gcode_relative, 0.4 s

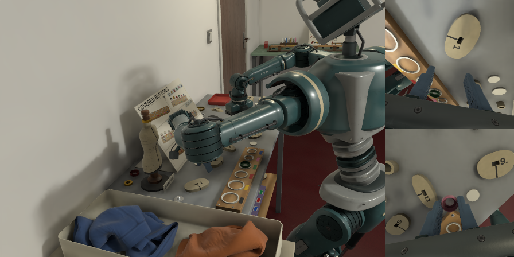R 456 48 83, 0 0 -100, -13 -99 0, 28. L 313 351 82, -2 -37 -93, 100 -3 -1, 52. Base. Camera -494 916 661, 76 -50 -40, -58 -81 -8

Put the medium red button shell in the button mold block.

T1 G91 G1 X-40.4 Y23.4 Z0.1 A0.0 B0.0 C0.0 S0.0
T2 G91 G1 X14.1 Y94.5 Z0.3 A-10.3 B0.1 C23.7 S51.8
